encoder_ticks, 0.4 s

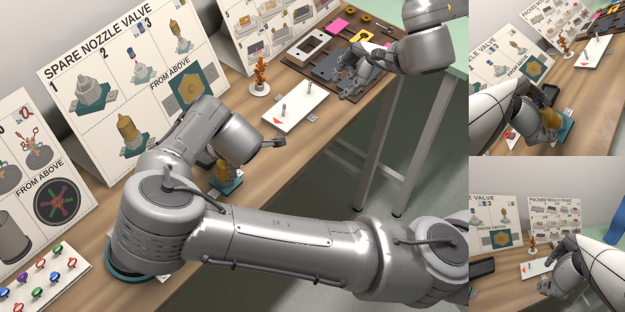R joints 80 40 -50 123 -128 102 -62, 535 15 1042, 18 43 -89, 93 -38 0, 19, tips 15 26 134, 17 76 135, 7 47 81, -10 44 71. L joints 101 83 -110 117 -113 39 -122, 562 282 921, 0 0 -100, -98 20 0, 47, tips 13 -19 134, 25 -83 136, 6 -82 135, -11 -43 71. Torso joints 656. Camera -91 665 1887, 53 -33 -78, -53 -85 0
2955,2504,1474,3445,593,3208,1339,19,15,26,134,17,76,135,7,47,81,-10,44,71,3192,2990,798,3382,759,2497,657,47,13,-19,134,25,-83,136,6,-82,135,-11,-43,71,656

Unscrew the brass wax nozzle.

2955,2504,1474,3445,593,3208,1339,19,14,26,134,17,76,135,7,47,80,-10,44,72,3185,2986,799,3382,747,2496,667,45,13,-21,134,25,-81,136,6,-81,135,-11,-43,72,656
